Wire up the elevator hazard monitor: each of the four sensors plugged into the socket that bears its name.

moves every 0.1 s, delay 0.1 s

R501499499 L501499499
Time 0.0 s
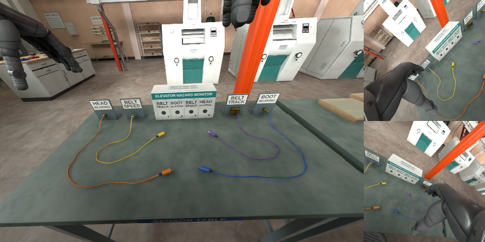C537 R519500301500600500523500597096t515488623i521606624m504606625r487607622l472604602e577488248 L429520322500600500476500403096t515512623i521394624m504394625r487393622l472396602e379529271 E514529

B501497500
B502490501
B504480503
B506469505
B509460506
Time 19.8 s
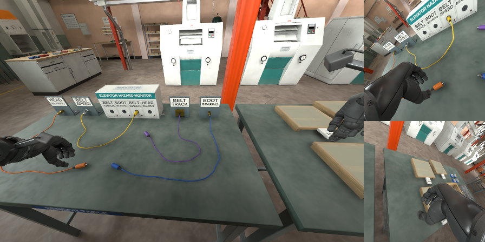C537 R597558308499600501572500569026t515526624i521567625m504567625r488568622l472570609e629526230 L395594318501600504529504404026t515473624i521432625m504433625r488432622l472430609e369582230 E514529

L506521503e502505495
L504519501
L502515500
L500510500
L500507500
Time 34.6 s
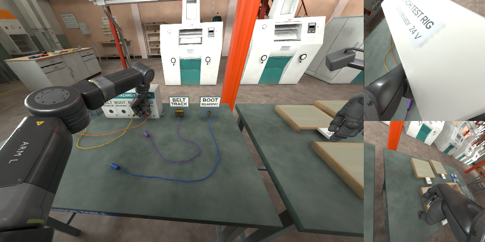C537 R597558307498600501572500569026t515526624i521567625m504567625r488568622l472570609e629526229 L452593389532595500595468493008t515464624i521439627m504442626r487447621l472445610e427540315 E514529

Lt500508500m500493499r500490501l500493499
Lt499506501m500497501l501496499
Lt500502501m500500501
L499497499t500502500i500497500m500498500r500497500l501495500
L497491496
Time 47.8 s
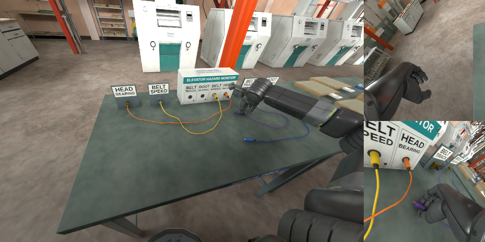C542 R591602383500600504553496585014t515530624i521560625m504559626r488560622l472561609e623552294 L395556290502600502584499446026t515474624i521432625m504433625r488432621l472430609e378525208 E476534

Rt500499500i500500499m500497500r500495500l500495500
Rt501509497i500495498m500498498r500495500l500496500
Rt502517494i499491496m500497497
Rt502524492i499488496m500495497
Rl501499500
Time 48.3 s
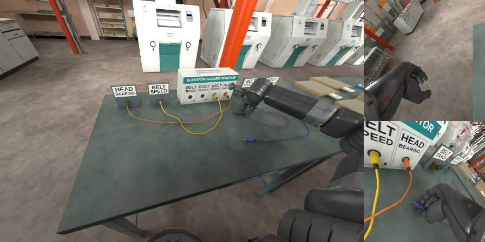C542 R591602383500600504553496585010t515532624i521558625m504556625r487553622l472555609e623552294 L395556290502600502584499446026t515474624i521432625m504433625r488432621l472430609e378525208 E476534

R500494499
R500484499t502522492i499486495m501493497r500498499l500499500
R492475499499503501500l500499500
R479472497498507503500
R465475495497512505500e482481520
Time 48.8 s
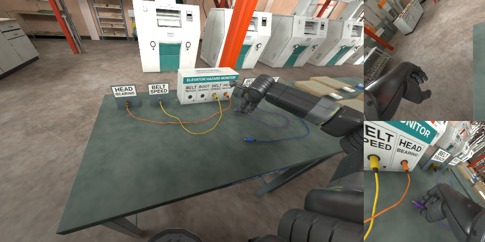C543 R590597383500600504554497584009t515534624i520559626m504556625r487553622l472553609e622551295 L395556290502600502584499446026t515474624i521432625m504433625r488432621l472430609e377525208 E476534

R455480493496515506500e476478525
R451484492495517506500e471477528
R449487492495518506500t501516495i500489497m500494498r500497500l500499500e467477528
R449488492495518507500t502518494i500488496
R451492492495517507500t502521492i500486495m501493497
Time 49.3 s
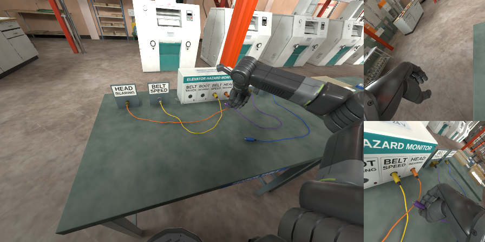C543 R569588379491600498573508567009t515533624i521559626m504556625r487552622l472553609e611540306 L396555290502600502584499446026t515474624i521432625m504433625r488432621l472430609e378525207 E476534

R451496492495517507500t502524491i499485494m501492496l500499500
R450501492495518507500
R450506492495518507500e463493520
R452510492495517507500m500492497e464496518
R458510492496515506500e469498514
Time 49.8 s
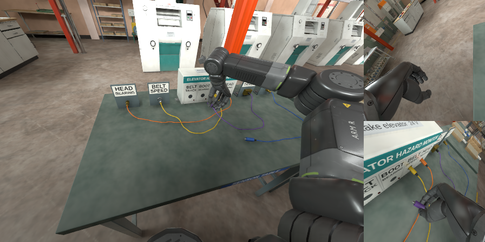C543 R543587376478597495588522541008t515533624i521558626m504556625r487552623l472551609e593535318 L396555290502600502584499446026t515474624i521432625m504433625r488432621l472430609e378525207 E476534

R469509494497512505500
R481504496498507503500
R492501498499503502500
hold
hold
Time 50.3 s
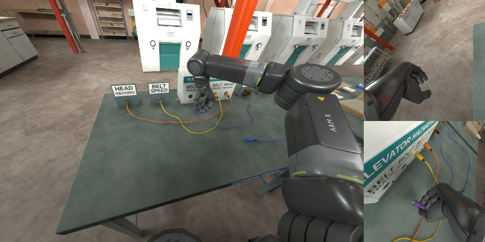C543 R529591373470595494592530524008t515533624i521558626m503555626r487551623l472551609e583535322 L396555290502600502584499446026t515474624i521432625m504433625r488432621l472430609e378525207 E476534

R501499499
hold
hold
R498499510
R495499520501499500500
R493499529
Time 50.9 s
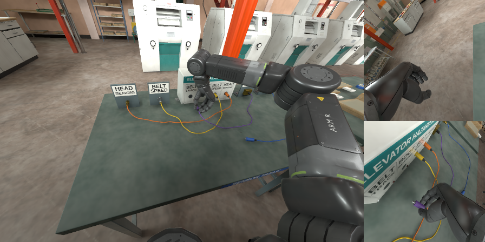C543 R529591375470595495592531524008t515533624i521558626m503555626r487551623l472551609e582535323 L396555290502600502584499446026t515474624i521432625m504433625r488432621l472430609e378525207 E476534

R492499531501498500500
R493498528
R494498523
R496498516
R497499510
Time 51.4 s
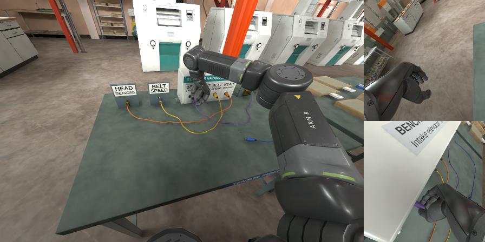C543 R526591389470595495592530526008t515533624i521558626m503555626r487551623l472551609e571537326 L396555290502600502584499446026t515474624i521432625m504433625r488432621l472430609e378525207 E476534

R499499506
R499498505
R499498505
R499499504
hold
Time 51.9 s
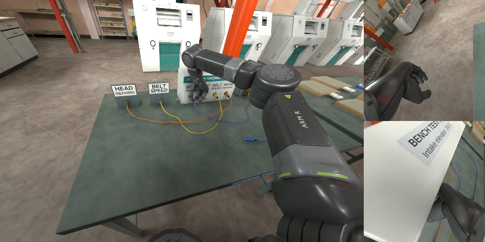C543 R524591393470595495592530526008t515533624i521558626m503555626r487551623l472551609e566538327 L396555290502600502584499446026t515474624i521432625m504433625r488432621l472430609e378525207 E476534

R500499501
hold
hold
R500499501t504530487i499481492m501490495r501497499l500499500
Rt507546473i498471486m502485492
R499499503t510556459i497464480m502481489
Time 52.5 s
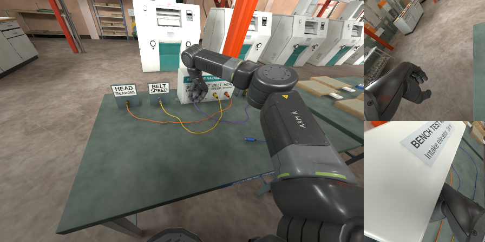C543 R524591394470595495592530526008t515534624i521558626m503555626r487551623l472551609e565538328 L396555290502600502584499446026t515474624i521432625m504433625r488432621l472430609e378525208 E476534

R498499504t510556458i497464479
R497499506t510555457i497463478m501479488r500496498l500499500
R497498506t511555457i496462478r502488494
R497498507m501478488
R497498508
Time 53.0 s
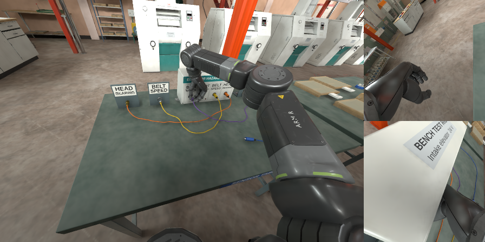C543 R523591395470595494592530526006t514536623i521559627m503556626r487550622l472549609e562538329 L396555290502600502584499446026t515474624i521432625m504433625r488432621l472430609e378525208 E476534

R497500508
R497499508
R497499508t511555457i496460477m502477487
R497499508502500501500
hold
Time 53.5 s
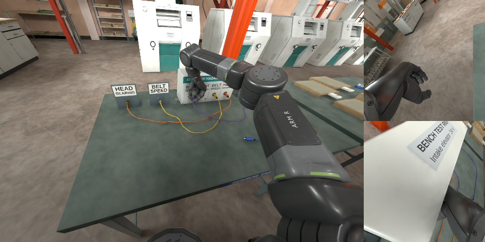C542 R522591397471595494592530526006t515536623i521559627m503556627r487549622l472549609e559539329 L396555290502600502584499446026t515474624i521432625m504433625r488432621l472430609e378525209 E476534

hold
R499499504e502495498
R501500500
R502500498
R503500497
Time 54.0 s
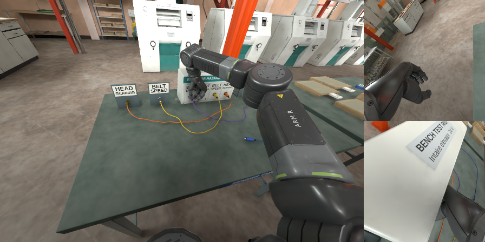C543 R523591396470595495592530527006t515536623i521559627m503555627r487549622l472549609e562538328 L396555290502600502584499446026t515474624i521432625m504433625r488432621l472430609e378525208 E476534

hold
R502500497
hold
hold
hold
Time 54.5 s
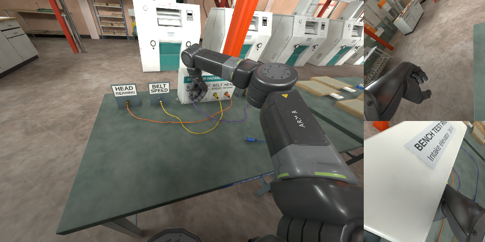C543 R524591395470595496591530527006t516536623i522558627m503555627r487548622l472549609e564537327 L396555290502600502584499446026t515474624i521432625m504433625r488432621l472430609e378525207 E476534

R501499499500500500500
hold
hold
hold
R501499499500500500500
hold
hold
hold
R501499499
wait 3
R501499499500500500500t509555459i496460477m502479488
Rt506548470i497468484m502485491r501497497l500503500
Rt501523491i499487494m501498496r500508499l499508500
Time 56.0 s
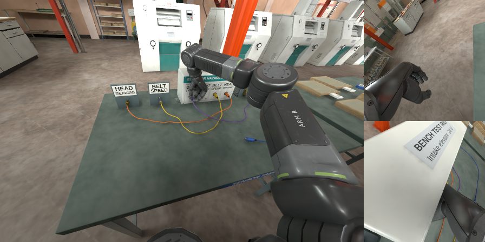C543 R523590395470595496591530528006t517536623i522558627m504554627r487548622l472549609e564537327 L396555290502600502584499446026t515474624i521432625m504433625r488432621l472430609e378525207 E476534

Rt499498500i499503498m500509499r500512500l500514500
Rt499493501i499505498m500509499r501511500l500513500
Rt499492501i499504498m500508500r500511501
Rt499494501m500503500r500506501l501504500
Rt500498500i500501500
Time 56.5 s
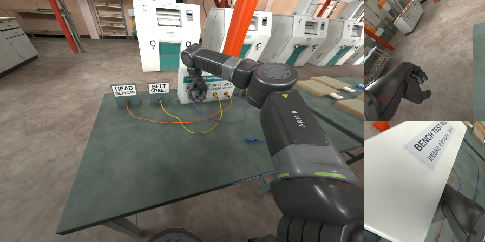C543 R523590395470595496591530528019t515530624i521564625m504565625r488561621l472565609e564537327 L396555290502600502584499446026t515474624i521432625m504433625r488432621l472430609e378525207 E476534

Rt500499500i500502501m500501500r500503500l500503500
R504493496499501500500t500498500i500502501m500502500r500503500l500504500
R508486491i500502500
R511480483
R511479475
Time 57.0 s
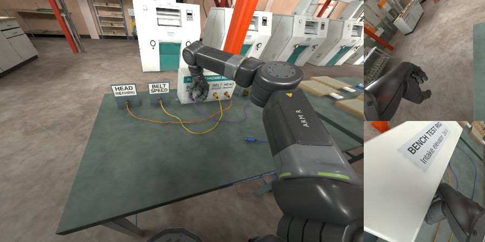C543 R525587393470595496592530526025t515527625i521567625m504567625r488567622l473570609e566536327 L396555290502600502584499446026t515474624i521432625m504433625r488432621l472430609e378525207 E476534

R511480466500499500500
R512483460500496499500
R519490461502491498500e541493484
R526496465503486497500e545497481
R531501470503483497500
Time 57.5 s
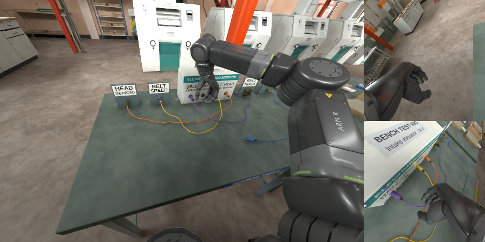C543 R533580376472596496590528534026t515526625i521567625m504567625r488567622l473570609e583531321 L396555290502600502584499446026t515474624i521432625m504433625r488432621l472430609e378525207 E476534

R533502474503482496500
R533504477503482496500
R532504478504482496500
R531504477504482496500
R531504477504482496500
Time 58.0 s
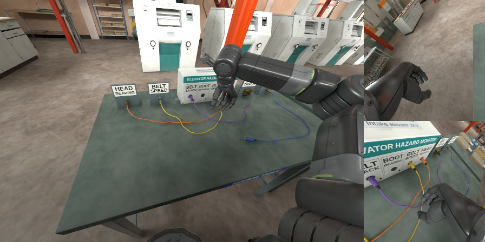C543 R548582364480598494576519562026t515526625i521567625m504567625r488568622l473570609e604536311 L396555290502600502584499446026t515474624i521432625m504433625r488432621l472430609e378525207 E476534

R532504477503482496500
R532504477503482496500
R531504477504482496500
R531504477504482497500
R531504477504483497500
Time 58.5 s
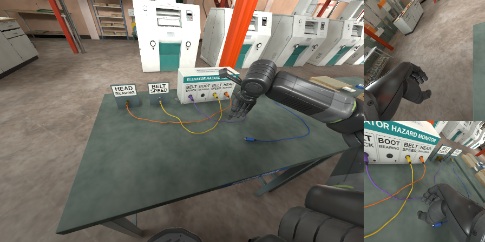C543 R564585353488599496554510583026t515526625i521567625m504567625r488568622l473570609e622547295 L396555290502600502584499446026t515474624i521432625m504433625r488432621l472430609e378525208 E476534

R532504476504482496500
R531504476504482496500e518540455
R532504476504482496500e514543452
R531504477504482496500e509543452
R530504478503483496500e504538455
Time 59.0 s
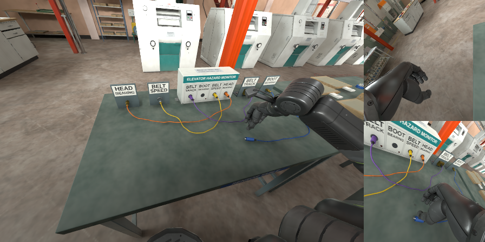C543 R580587342494600501527501596026t515526625i521567625m504567625r488568622l473570609e633566273 L395555290502600502584499446026t515474624i521432625m504433625r488432621l472430609e378525208 E476534

R524504482502486497500
R516502488502490498500
R508501494501494498500
R503500497
hold
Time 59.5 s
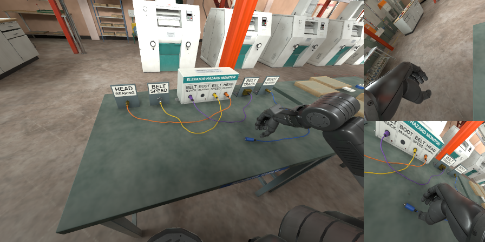C543 R590589336498600504508496600026t515526625i521567625m504567625r488568622l473570609e633579257 L395555290502600502584499446026t515474624i521432625m504433625r488432621l472430609e377525208 E476534

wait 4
R499499500
hold
hold
R496507501
R493515501
R491521500
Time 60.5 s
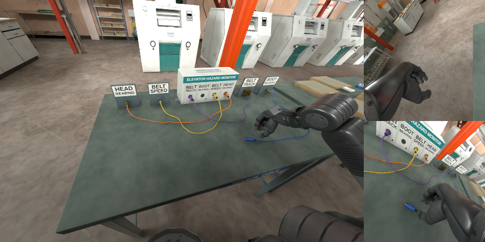C543 R589591336498600503508497600026t515526625i521567625m504567625r488568622l473570609e633579257 L395555290502600502584499446026t515474624i521432625m504433625r488432621l472430609e378525208 E476534

R492522500501501501500e499506492
R495520500e498506493
R498516500e498505494
R500510500e499503495
R500507500
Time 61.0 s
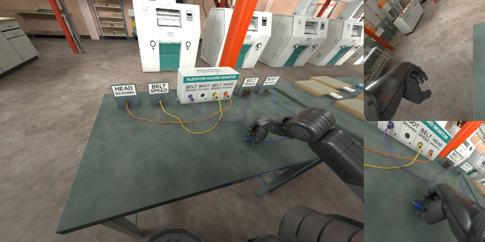C543 R586600336498600504509496599026t515526625i521567625m504567625r488568622l473570609e633581254 L396555290502600502584499446026t515474624i521432625m504433625r488432621l472430609e378525208 E476534

hold
hold
hold
Rt500503500i500498500m500497500r500496500l500497500
Rt500506500i500496500m500495500r500494500l500495500
Ri500496500m500495500r500494500l500495500
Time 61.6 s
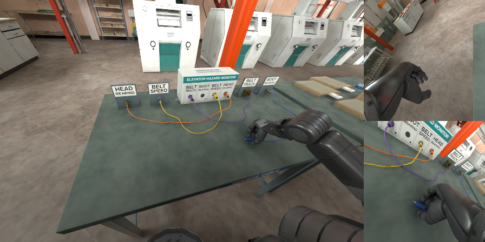C543 R586601336497600504509496599024t515527625i521566625m504566625r488565622l472568609e633582253 L396555290502600502584499446026t515474624i521432625m504433625r488432621l472430609e378525208 E476534

Rt500506500i500496500m500495500r500494500l500495500
Rt500506500i500496500m500495500r500494500l500495500
Rt500506500i500496500m500495500r500494500l500494500
Rt500507499i500495500m500494500r500494500l500494500
Rt500504499i500499500m500499499r500497500
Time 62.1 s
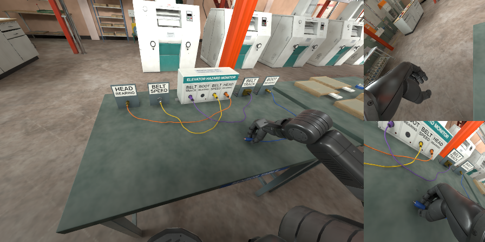C543 R586601336497600504509496599012t515532625i521560625m504559626r487556622l472559609e633582253 L396555290502600502584499446026t515474624i521432625m504433625r488432621l472430609e378525208 E476534

Rt501512496i500496498m500497498
Rt502522492i500490496m501493497r500499499l500497500
R499499501t502528490i499487496m501491497
R499490501t502526490i499487496
R498480502499501500500
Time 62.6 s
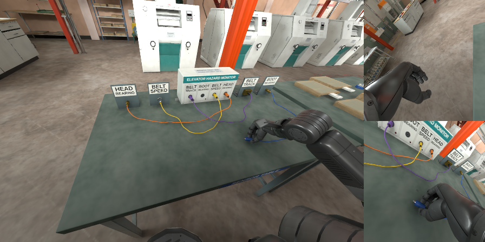C543 R586601336497600504509496599009t516535625i521560626m504558626r487554622l472554609e633582253 L395555290502600502584499446026t515474624i521432625m504433625r488432621l472430609e378525208 E476534

R493475507498506501500r500498500
R487475514497511502500
R481481520497516503500
R479487523496518503500
R478491524496519503500
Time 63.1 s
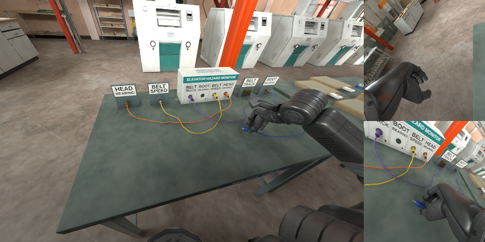C543 R581591342495600501526501597009t516536625i521561626m504558626r487553622l472554609e634572267 L395555290502600502584499446026t515474624i521432625m504433625r488432621l472430609e378525208 E476534

R479491523496519503500
R479491523496519504500
R479491523496519504500
R479493523496519504500
R478494523496519504500
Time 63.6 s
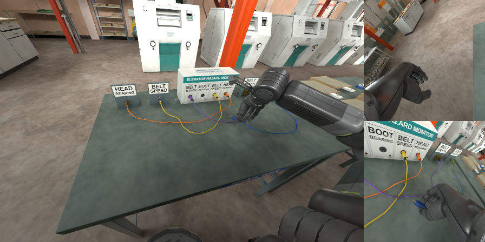C543 R570587354488599496555511583009t516536625i521561626m504558626r487553622l472554609e627554288 L396555290502600502584499446026t515474624i521432625m504433625r488432621l472430609e378525208 E476534

R479496522496519504500e474470530
R479497522496519504500e472472529
R480498523496519504500
R479501522496518503500
R479504522496518503500
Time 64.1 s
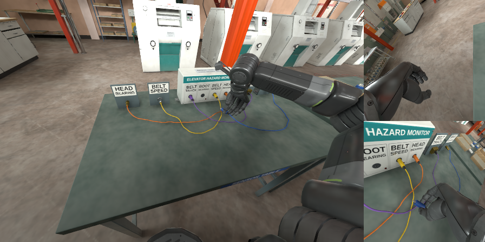C543 R560586365479598493578521560009t516536625i521561626m504558626r487553622l472554609e614540303 L396555290502600502584499446026t515474624i521432625m504433625r488432621l472430609e378525208 E476534

R479506522496519504500
R480507522496519504500
R481507521497518504500
R485506516497514503500
R490504510498510502500
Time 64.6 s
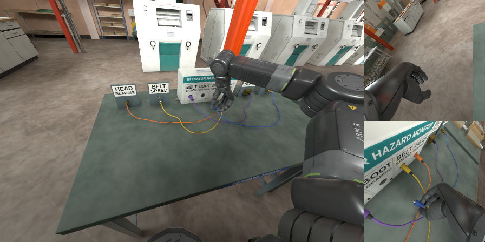C543 R549590376471596494590529531009t516536625i521561626m504558626r487553622l472554609e598536315 L396555290502600502584499446026t515474624i521432625m504433625r488432621l472430609e378525207 E476534

R495501504
R498499501
hold
R500499500
hold
hold
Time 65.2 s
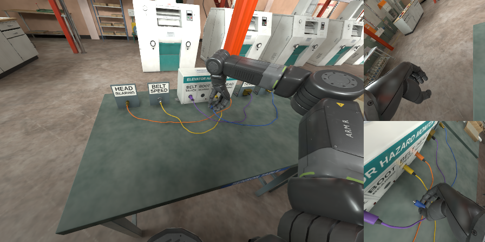C543 R547591379470595495592531525009t516536625i521561626m504558626r487553622l472554609e593536318 L396555290502600502584499446026t515474624i521432625m504433625r488432621l472430609e378525207 E476534

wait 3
R501498498
hold
R501498498
hold
hold
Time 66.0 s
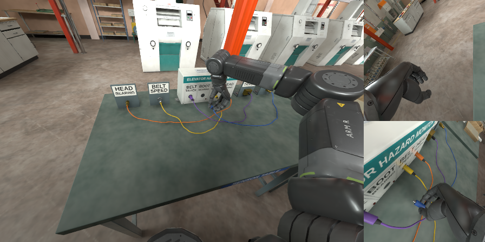C543 R547591378470595495592531525009t516536625i521561626m504558626r487553622l472554609e594536318 L396555290502600502584499446026t515474624i521432625m504433625r488432621l472430609e378525207 E476534

hold
R497499509e490496504
R494498520
R491498529501500501500
R491499531501499501500
R492499528
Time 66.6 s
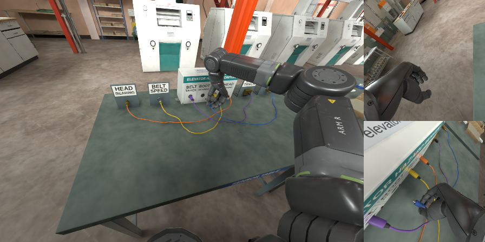C543 R545591385469595494592531525009t516536625i521561626m504558626r487553622l472554609e588535321 L396555290502600502584499446026t515474624i521432625m504433625r488432621l472430609e378525207 E476534

R494498524
R496498516
R497498510
R498499506
R499499505
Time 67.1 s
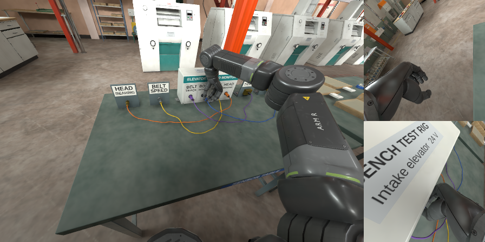C543 R542590396469595495591531526009t516536625i521561626m504558626r487553622l472554609e577537325 L396555290502600502584499446026t515474624i521432625m504433625r488432621l472430609e378525207 E476534

R499499505
R499498504501500500500
hold
hold
hold
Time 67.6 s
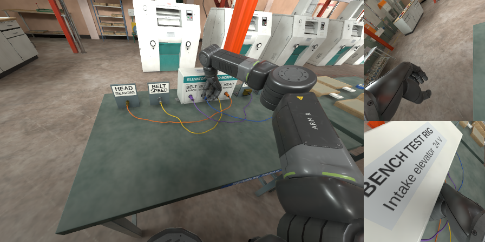C543 R542591398469595495591531526009t515536625i521561626m504558626r487553622l472554609e574537326 L396555290502600502584499446026t515474624i521432625m504433625r488432621l472430609e378525207 E476534

R499499501t503531486i499483493m500489495
Rt507547471i498473487m501484492
R498498503t510556457i498466481m501480489
R498498504t511556456i497465481
R497498505r502489495l500499500
